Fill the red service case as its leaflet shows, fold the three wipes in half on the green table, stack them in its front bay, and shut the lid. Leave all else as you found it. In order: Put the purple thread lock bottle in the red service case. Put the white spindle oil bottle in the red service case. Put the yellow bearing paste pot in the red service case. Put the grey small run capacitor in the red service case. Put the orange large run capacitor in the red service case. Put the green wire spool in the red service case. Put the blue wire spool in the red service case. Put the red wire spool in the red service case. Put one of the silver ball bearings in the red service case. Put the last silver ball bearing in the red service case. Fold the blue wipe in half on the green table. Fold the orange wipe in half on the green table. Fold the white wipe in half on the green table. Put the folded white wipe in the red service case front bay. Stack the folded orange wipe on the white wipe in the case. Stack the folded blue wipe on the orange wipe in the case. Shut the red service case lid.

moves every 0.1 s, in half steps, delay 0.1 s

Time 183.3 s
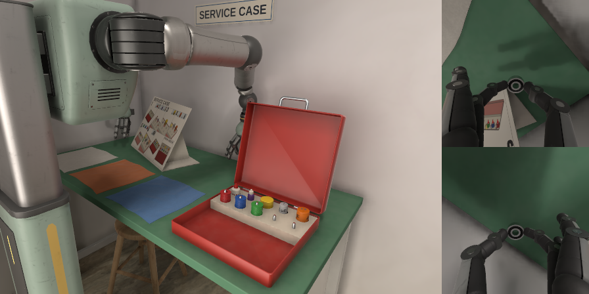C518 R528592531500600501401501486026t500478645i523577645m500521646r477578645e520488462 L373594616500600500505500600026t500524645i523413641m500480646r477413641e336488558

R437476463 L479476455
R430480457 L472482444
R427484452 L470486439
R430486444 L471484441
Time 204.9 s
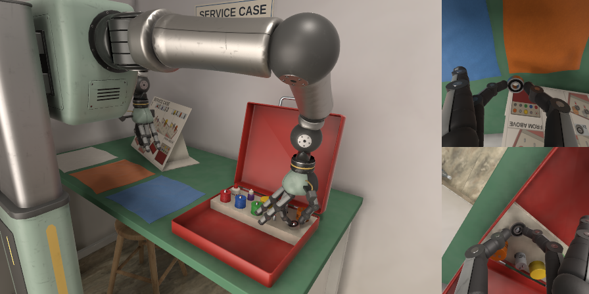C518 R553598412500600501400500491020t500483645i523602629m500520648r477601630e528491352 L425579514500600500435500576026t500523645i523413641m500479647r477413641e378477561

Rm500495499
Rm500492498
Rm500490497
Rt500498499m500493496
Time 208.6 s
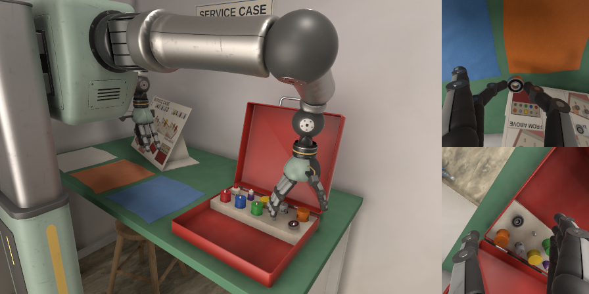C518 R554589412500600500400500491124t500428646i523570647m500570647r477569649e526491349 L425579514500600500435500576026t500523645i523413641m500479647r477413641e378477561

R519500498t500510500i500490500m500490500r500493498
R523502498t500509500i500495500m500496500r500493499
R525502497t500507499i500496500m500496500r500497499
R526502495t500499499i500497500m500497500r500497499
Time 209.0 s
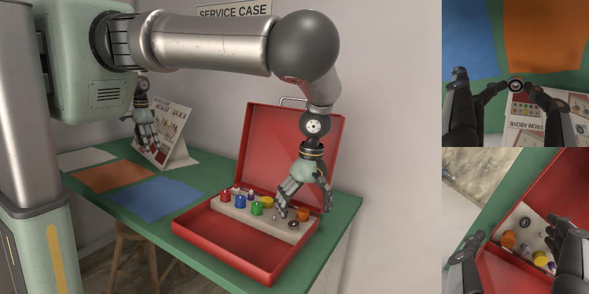C518 R558589411500600500400500491106t500437646i523561647m500561647r477561647e527491351 L425579514500600500435500576026t500523645i523413641m500479647r477413641e378477561

R526502495t500499499i500497500r500498500
R527502496t500501500
R525502497t500504500i500498500m500498500r500497500
R521504497t500501500i500499500m500499500r500499500
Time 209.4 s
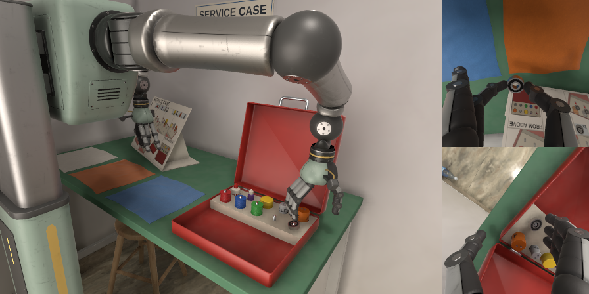C518 R566590410500600500400500491102t500439645i523558647m500558647r477558647e529490353 L425579514500600500435500576026t500523645i523413641m500479647r477413641e378477561

R513508499t500501500
R505510498t500501500r500501500
R501512497
R499510498
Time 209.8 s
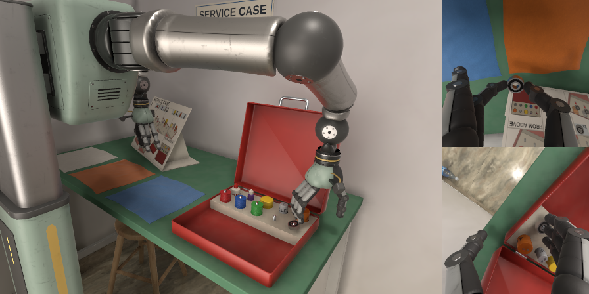C518 R568593410500600500400500491100t500440645i523558647m500558647r477558647e530491355 L425579514500600500435500576026t500523645i523413641m500479647r477413641e378477561

R497508499
hold
R496500502
hold
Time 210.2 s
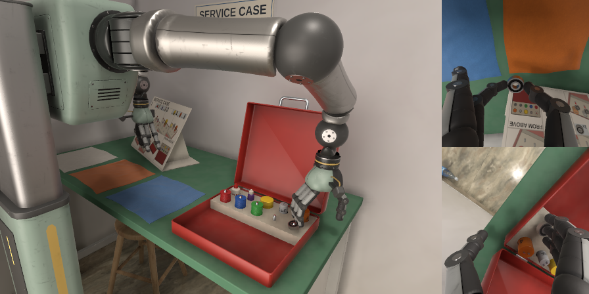C518 R568595410500600500400500491100t500440645i523558647m500558647r477558647e530491355 L425579514500600500435500576026t500523645i523413641m500479647r477413641e378477561

R497498499
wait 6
R498504501
R496510502
R496510500
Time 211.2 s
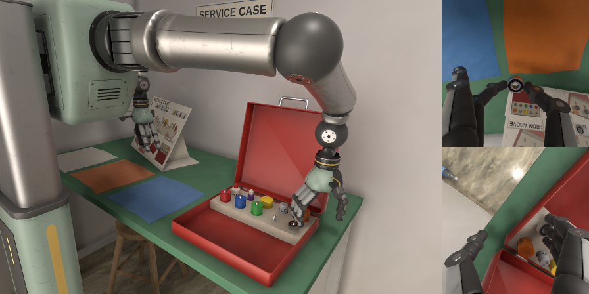C518 R568595410500600500400500491100t500440645i523558647m500558647r477558647e530491356 L425579514500600500435500576026t500523645i523413641m500479647r477413641e378477561

R497508499
R497508499
R497508499
R497506499
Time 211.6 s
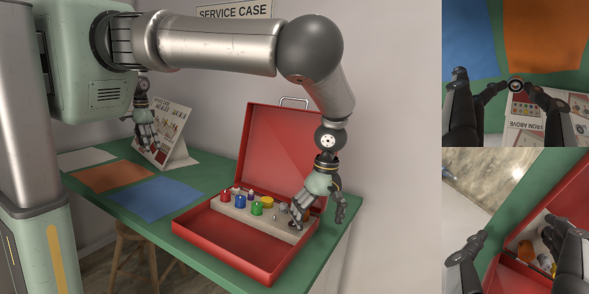C518 R568598410500600500400500491100t500440645i523558647m500558647r477558647e531491357 L425579514500600500435500576026t500523645i523413641m500479647r477413641e378477561

R497508499
R497510499
R497512499
hold
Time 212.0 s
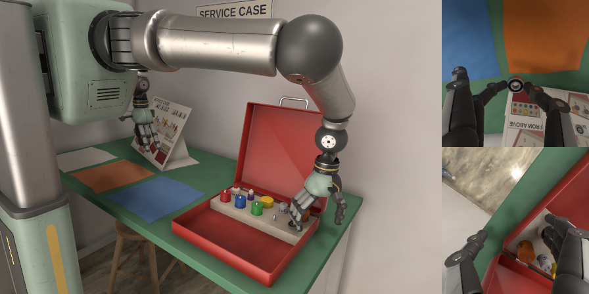C518 R568598410499600501400499491101t500440645i523558647m500559646r477559646e531491357 L425579514500600500435500576026t500523645i523413641m500479647r477413641e378477561

Rm500498501r500498501
hold
Rm500497501r500497501
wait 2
Rr500497501
Rm500497502
Rr500496501
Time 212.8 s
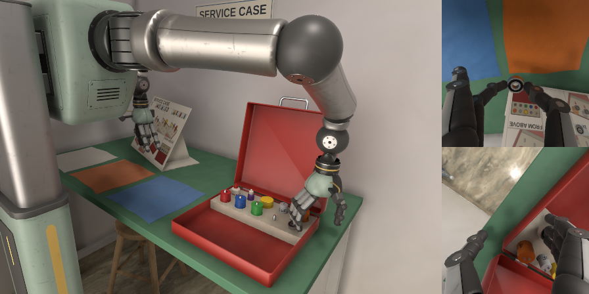C518 R568599410497600501400497491101t500441645i523558647m500559646r477559646e532491358 L425579514500600500435500576026t500523645i523413641m500479647r477413641e378477561

hold
R499512498m500497501
Rr500496501
R501514497
R501516497m500496502
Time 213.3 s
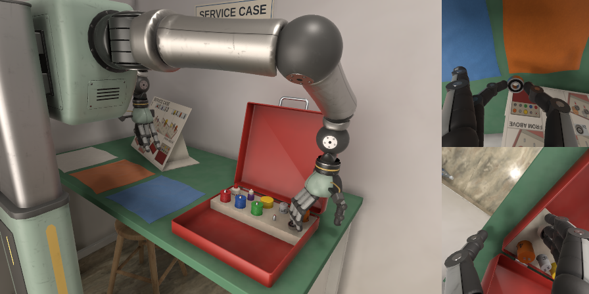C518 R568599410497600501400497491101t500441645i523558647m500559646r477559646e532491358 L425579514500600500435500576026t500523645i523413641m500479647r477413641e378477561

R501518497
R501520497r500494502
hold
Rm500494502r500493502
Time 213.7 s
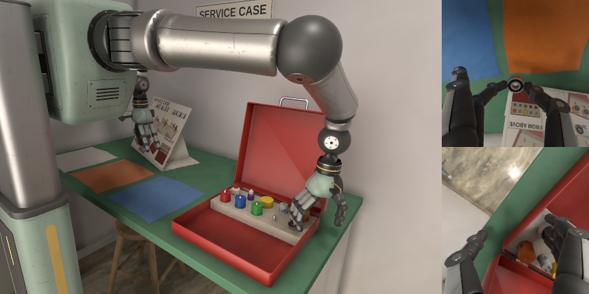C518 R568599410496600501401496491102t500441645i523558647m500560646r477560646e532491359 L425579514500600500435500576026t500523645i523413641m500479647r477413641e378477561

hold
Rm500493502r500492502
hold
hold
Rm500492502r500491502
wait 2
R501514497m500492502r500491502
R501508497
R501500497m500492502r500491502
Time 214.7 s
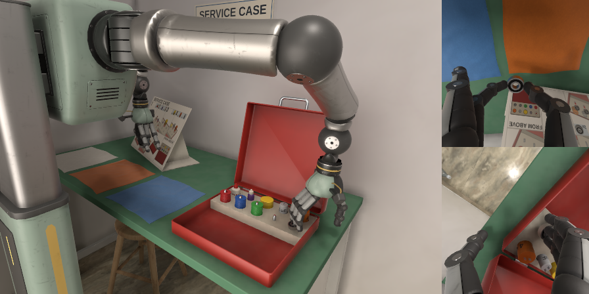C518 R568599410495600501401495491101t500441645i523558647m500559646r477559647e532491359 L425579514500600500435500576026t500523645i523413641m500479647r477413641e378477561

R501490497m500492502r500491501
R501482497r500491501
R498478496499504494500
R491482491500516496500m500502499r500503499 Lt500493498m500514495
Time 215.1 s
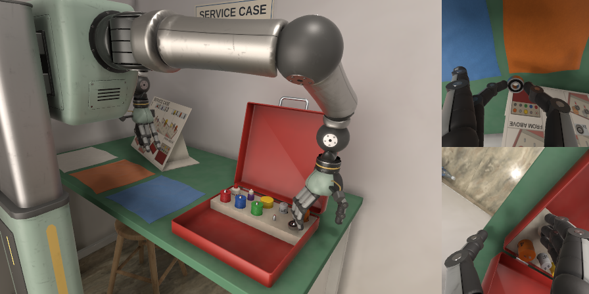C518 R568597410498600500400498491095t500440645i523558647m500553648r477552648e531491357 L425579514500600500435500576026t500523645i523413641m500479647r477413641e378477561

R488488488499528498500m500505498r500507499
R488494483500534500500m500506498
R489498481500534500500
R487498482499534498500
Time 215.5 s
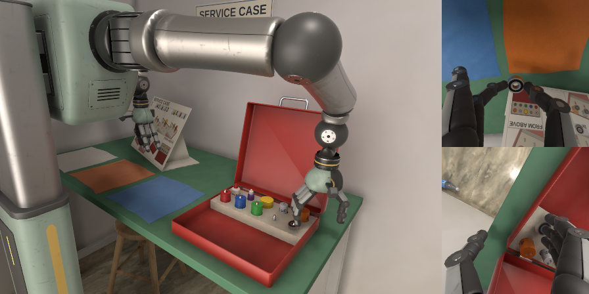C518 R567594408500600500400500510098t500440645i523558647m500556647r477556647e529491353 L425579514500600500435500576026t500524645i523413641m500480646r477413641e378477561

R486498484499536498500
R486498484500536500500
R487498486500534500500
R487498486500534500500
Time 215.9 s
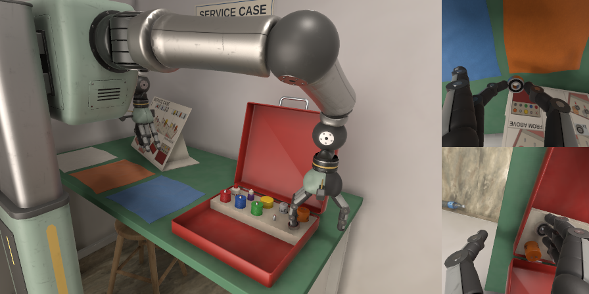C518 R564594403500600500408500539100t500441645i523558647m500558646r477557647e526491349 L425579514500600500435500576026t500524645i523413641m500480646r477413641e378477561

R486498484500534500500
R484498485502534499500e487506486
R483498488502534499500e488508488
R484498490500534500500e492506493
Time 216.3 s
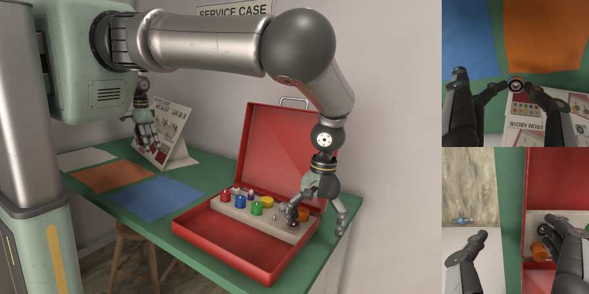C518 R562595401500600500419500559100t500441645i523558647m500558646r477557647e524491346 L425579514500600500435500576026t500524645i523413641m500480646r477413641e378477561

R482498490500534500500
R481498491500534500500
R483498492500534500500
R483498492500536500500
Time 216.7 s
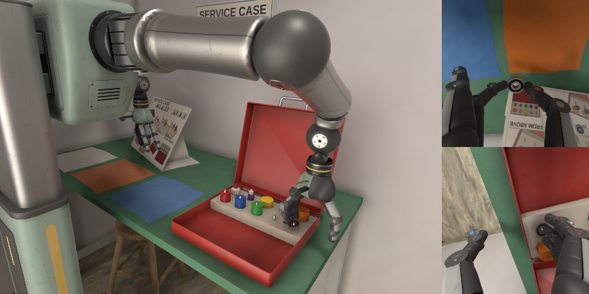C518 R559594399500600500438500578100t500441645i523558647m500558646r477557647e521492343 L425579514500600500435500576026t500524645i523413641m500480646r477413641e378477561

R481498493500536500500
R480498496500534500500
R479498497500534500500
R479498498499536498500
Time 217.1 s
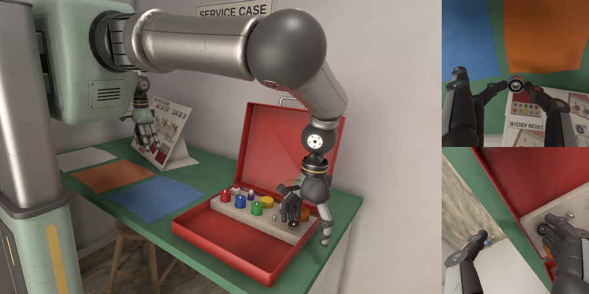C518 R555594397500600500461500592100t500441645i523558647m500558646r477557647e519492341 L425579514500600500435500576026t500524645i523413641m500480646r477413641e378477561

R479498498499534498500
R482500499500530500500
R486504498500524500500e497508499
R490504498500514500500
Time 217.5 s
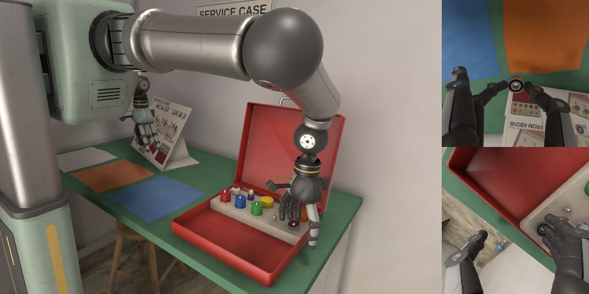C518 R551595397500600500488500599100t500441645i523558647m500558646r477557647e517493340 L425579514500600500435500576026t500524645i523413641m500480646r477413641e378477561

R496502500
hold
hold
hold
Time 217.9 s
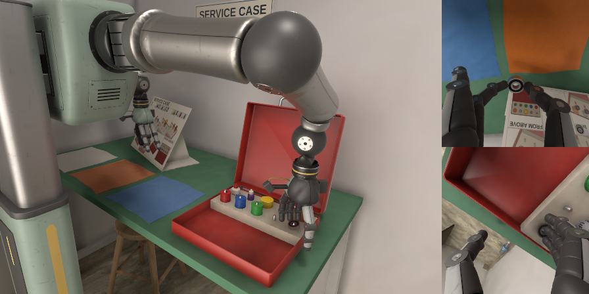C518 R550596397500600500492500600100t500441645i523558647m500558646r477557647e517493340 L425579514500600500435500576026t500524645i523413641m500480646r477413641e378477561

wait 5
R498502501
R498506501
R499506498
R499504498
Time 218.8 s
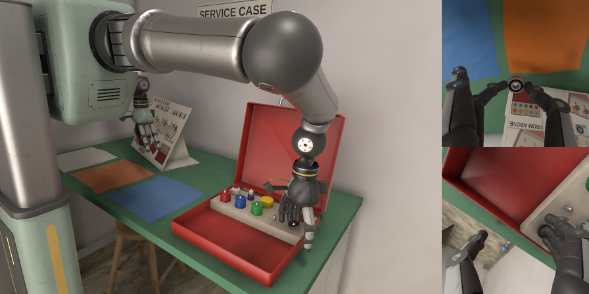C518 R551597397500600500492500600100t500441645i523558647m500558646r477558647e518493340 L425579514500600500435500576026t500524645i523413641m500480646r477413641e378477561

R497506499
R497508499
R497508499r500501500
R497508499
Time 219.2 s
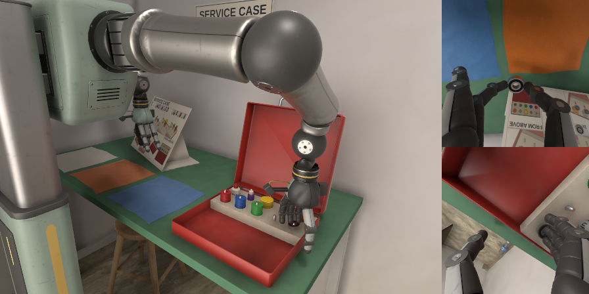C518 R551598397501600501492499600100t500441645i523558647m500558646r477558646e518493340 L425579514500600500435500576026t500524645i523413641m500480646r477413641e378477561

R497510499
R497510497
R495512498
R495514498m500500501
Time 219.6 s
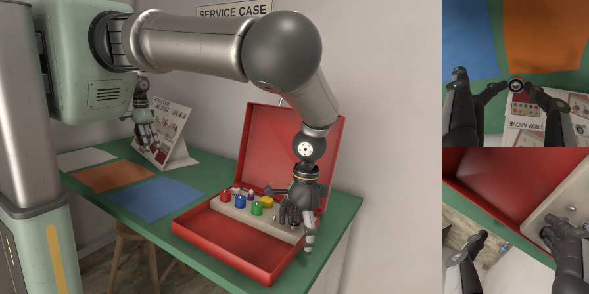C518 R551599397501600502492499600100t500441645i523558647m500558646r477559646e518493340 L425579514500600500435500576026t500524645i523413641m500480646r477413641e378477561

R497512497r500499501
Rr500498501
hold
Rr500497501
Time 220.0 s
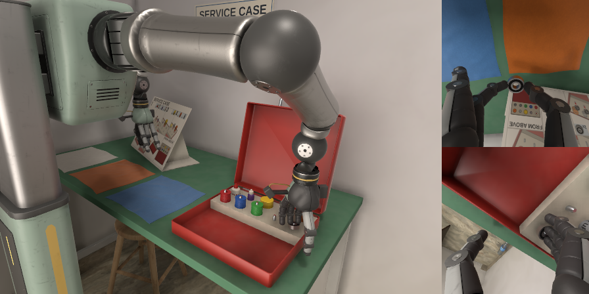C518 R551599397501600503492497600101t500441645i523558647m500559646r477560646e517493340 L425579514500600500435500576026t500524645i523413641m500480646r477413641e378478561

Rm500498501
hold
Rm500498502r500496501
Rm500497502
hold
Rr500496501
R498510495
R497510493
R498512490
R497512488r500495501
R497514488m500496501
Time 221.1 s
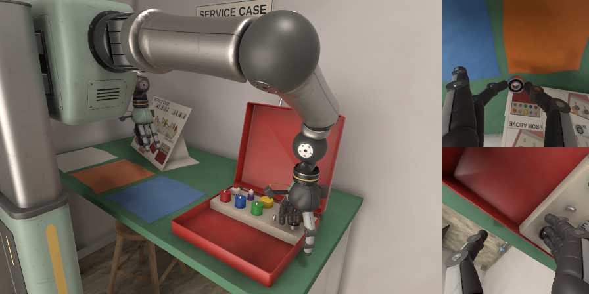C518 R551599397501600503491497600102t500441645i523558647m500560647r477560646e517493339 L425579514500600500435500576026t500524645i523413641m500480646r477413641e378477561

R496516491m500494501
R496518491r500492502
R498520490m500493502
R497520488m500492502r500491502
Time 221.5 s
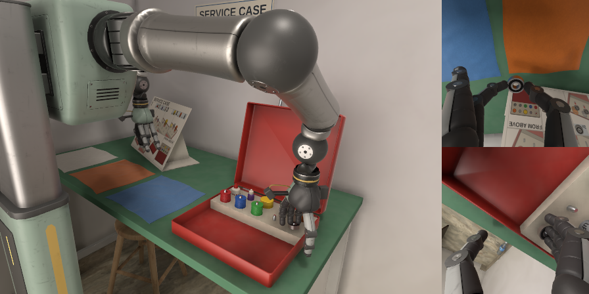C518 R551599397501600504491496600103t500441645i523558647m500561646r477561646e516493339 L425579514500600500435500576026t500524645i523413641m500480646r477413641e378477561

R497520488
Rm500490502r500490502
Rr500489502
Rm500489502r500488502
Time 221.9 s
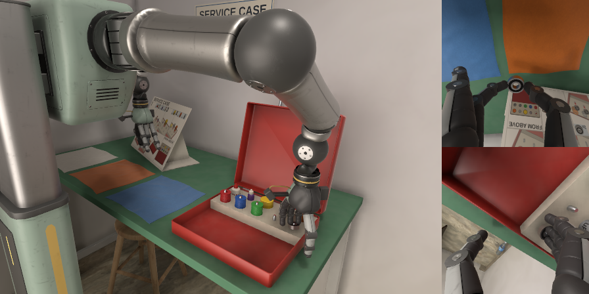C518 R551599397501600505491495599103t500441645i523558647m500561646r477561646e516493338 L425579514500600500435500576026t500524645i523413641m500480646r477413641e378478561

Rm500488502
R497520488r500487502
Rm500488502
R497520488m500487502r500487502
Rr500486502
Rm500487502
Rm500486502r500486502
R496514491
R497508493m500486502r500486502
R496502495m500486502r500486502
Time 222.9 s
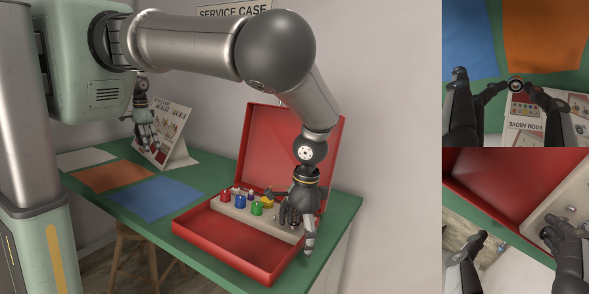C518 R551599397501600505491495599101t500440645i523558647m500559646r477559646e516493339 L425579514500600500435500576026t500524645i523413641m500480646r477413641e378478561

R496498495
R496496495
R495496494m500492501r500492501
R497496493m500496501r500495501
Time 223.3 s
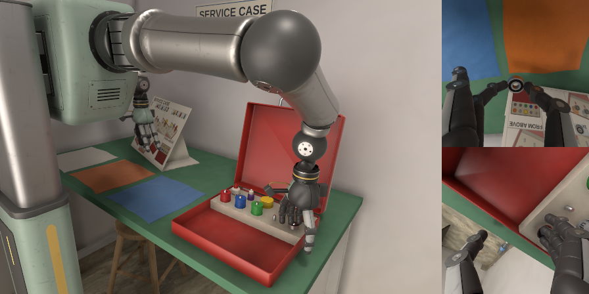C518 R551598398501600502491498600093t500440645i523558647m500551648r477552648e517493340 L425579514500600500435500576026t500524645i523413641m500480646r477413641e378477561

R497496493m500499501r500498501
R497498493m500502500r500501500
R497500493m500503500r500503500
R498500495m500504499r500504499
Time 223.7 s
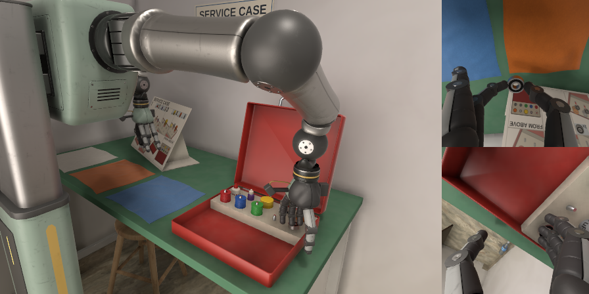C518 R551597396500600500492500600092t500440645i523558647m500550648r477551648e517493339 L425579514500600500435500576026t500524645i523413641m500480646r477413641e378477561

Rm500505499r500504499
Rm500505499r500504499
Rm500504499r500504499
Rm500503499
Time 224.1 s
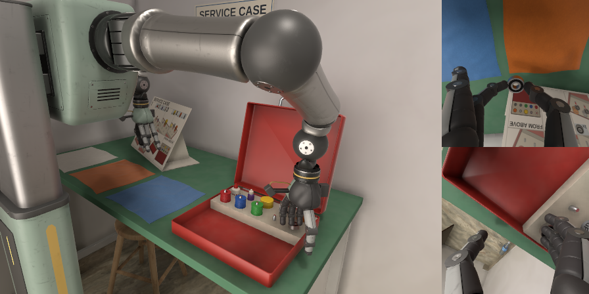C518 R551598396500600500492500600097t500441645i523558647m500556647r477555647e517493340 L425579514500600500435500576026t500524645i523413641m500480646r477413641e378477561

Rr500502500
hold
Rr500501500
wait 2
R497500499
R497502499
R497504499
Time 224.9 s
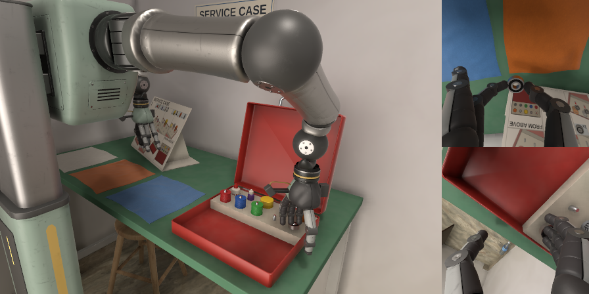C518 R551598396500600500492500600100t500441645i523558647m500558646r477558647e517492340 L425579514500600500435500576026t500524645i523413641m500480646r477413641e378477561

R498504496
R498506496
R498508496
R498508496
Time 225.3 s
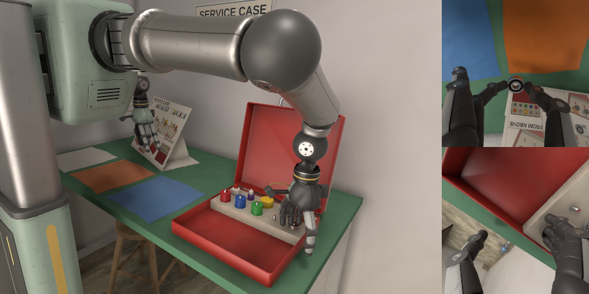C518 R551598396500600501491500600100t500441645i523558647m500559646r477558646e517492339 L425579514500600500435500576026t500524645i523413641m500480646r477413641e378477561

R498510496 Lt500491497m500512496
R498512495m500499501
R498514495
R498516495m500498501r500498501
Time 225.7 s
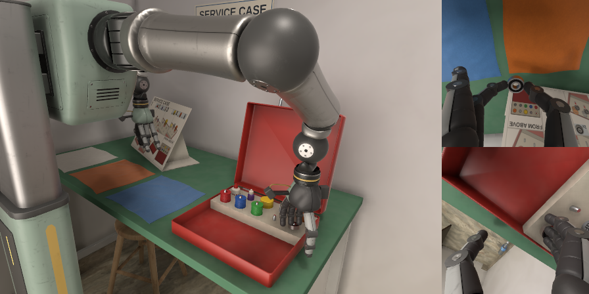C518 R551599395501600502491498600101t500441645i523558647m500559646r477559646e516492339 L425579514500600500435500576026t500523645i523413641m500480646r477413641e378477561

Rm500497501
R498516496r500497501
Rm500496502
hold
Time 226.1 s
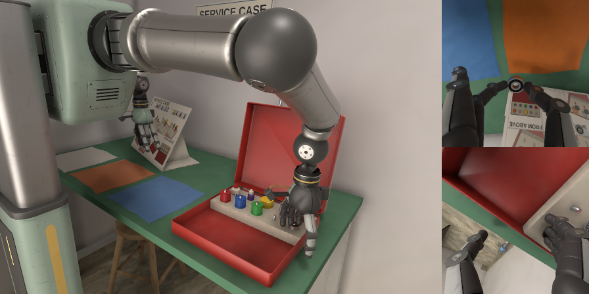C518 R551599395501600503491497600101t500441645i523558647m500560646r477560646e516493338 L425579514500600500435500576026t500523645i523413641m500480646r477413641e378478561

Rr500496502
hold
Rm500496502
hold
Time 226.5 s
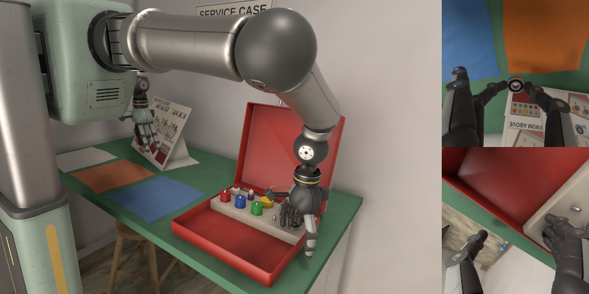C518 R551599395501600504491496600101t500441645i523558647m500559647r477559647e516493338 L425579514500600500435500576026t500523645i523413641m500480646r477413641e378478561

Rm500496501
hold
Rr500496501
Rm500496501
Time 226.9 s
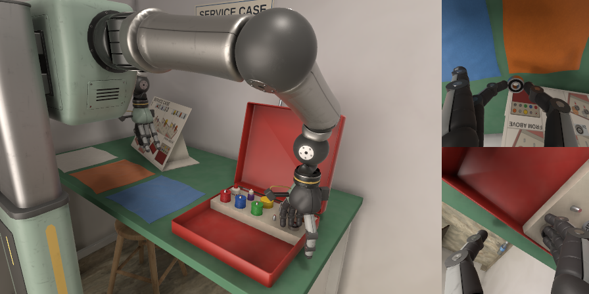C518 R551599395501600504491496600100t500440645i523558647m500558647r477558647e516493338 L425579514500600500435500576026t500523645i523413641m500480646r477413641e378478561

hold
R498510496
R497504499
R496494502
R497484503
R496472506m500499500r500499500
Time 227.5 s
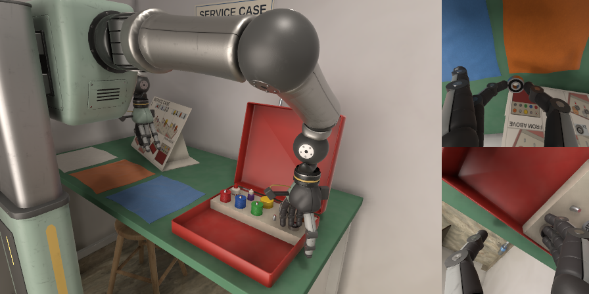C518 R551598396500600501491499600098t500440645i523558647m500556648r477556648e517492339 L425579514500600500435500576026t500523645i523413641m500480646r477413641e378477561

R495462509m500502499r500502499
R494460511m500503499
R496464515500500500500r500502499
R497468517
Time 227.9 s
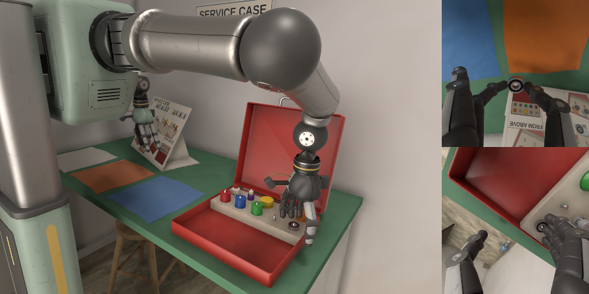C518 R551592397500600500492500600099t500440645i523558647m500557647r477557647e517492339 L425579514500600500435500576026t500523645i523413641m500480646r477413641e378477561

R498482510r500501500
hold
hold
hold
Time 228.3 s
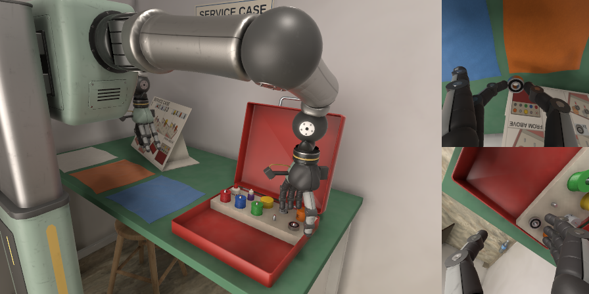C518 R551588399500600500491500600099t500441645i523558647m500558647r477558647e517492339 L425579514500600500435500576026t500523645i523413641m500480646r477413641e378477561

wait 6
R492490506t500503500i500497500m500497500r500497500
R486480513t500507500i500493500m500493500r500493500
R478468523t500510500i500490500m500490500r500490500e510488507
R471462529500498500500t500510500i500489500m500489500r500489500e510486508
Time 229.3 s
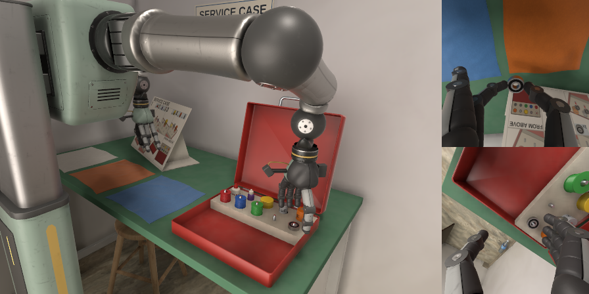C518 R550586401500600500491500600094t500443645i523555647m500555647r477555647e517492340 L425579514500600500435500576026t500523645i523413641m500480646r477413641e378477561

R469470529500488500500i500489500m500489500r500489500e514486511
R475480527500476500500t500506500i500489500m500489500r500489500e517490512
R479488525500468500500t500506500i500488500m500488500r500489500
R479494525500464500500t500507500i500488500m500488500r500488500
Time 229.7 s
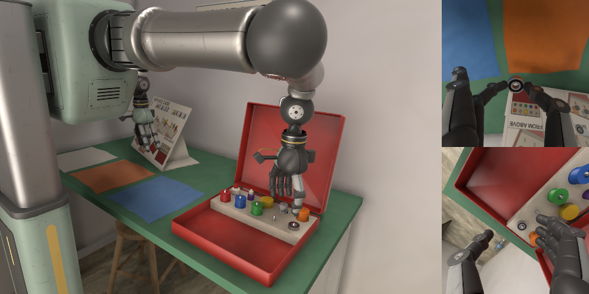C518 R544580407501600500482500598072t500452645i523542647m500542647r477542647e519489342 L425579514500600500435500576026t500523645i523413641m500480646r477413641e378477561

R480496523500464500500t500508500i500495500m500495500r500495500
R478496523501464502500t500509500i500495500m500495500r500495500
R478496523500464500500t500510500r500497500
R480496523500464500500t500503499
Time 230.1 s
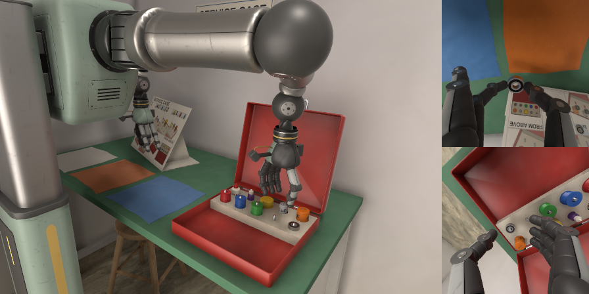C518 R539579413500600500453500588053t500461645i523532647m500532647r477532647e523489345 L425579514500600500435500576026t500523645i523413641m500480646r477413641e378477561

R480496523500464500500t500514497i500491498m500491498r500490498
R480494523500466500500t500502500i500499500m500499500r500499500
R478494523500464500500t500504500i500499500m500499500r500499500
R478496523500464500500t500499501i500504501m500504501r500504501
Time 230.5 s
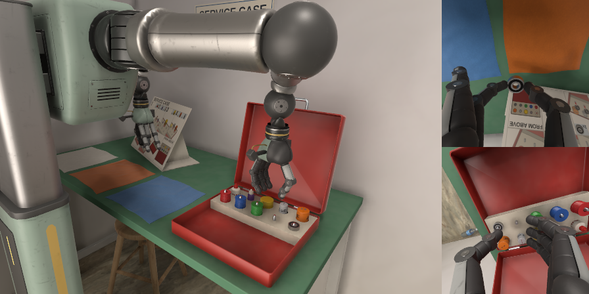C518 R536578417500600500433500575039t500470644i523526646m500526646r477526646e525489348 L425579514500600500435500576026t500523645i523413641m500480646r477413641e378477561

R478496523500466500500r500502500
R478496523500466500500i500502500
R480496523500464500500
R480496523500464500500
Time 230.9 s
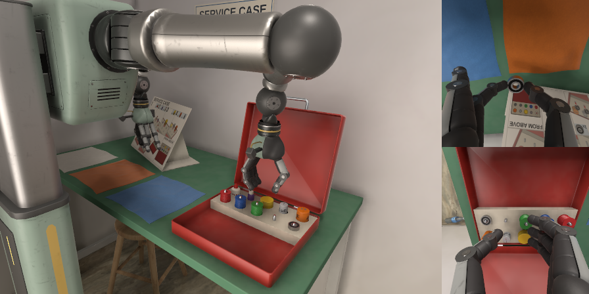C518 R532578422500600500416500554043t500469645i523530647m500530647r477530646e528489352 L425579514500600500435500576026t500523645i523413641m500480646r477413641e378477561

R478494523500464500500
R479494525500464500500
R479496525500464500500
R480496523500464500500
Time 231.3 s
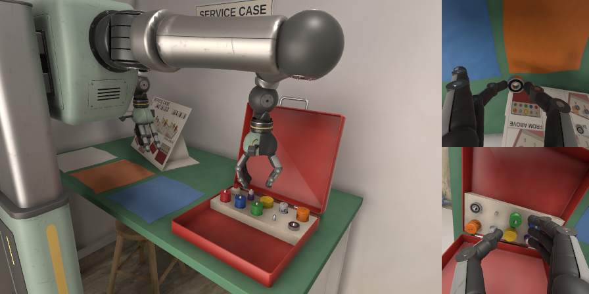C518 R527577428500600500403500525044t500469645i523530647m500530647r477530646e532490359 L425579514500600500435500576026t500523645i523413641m500480646r477413641e378477561

R480496523500464500500
R478496523500466500500
R480494523500466500500e517496532
R481494520500468500500e517494532
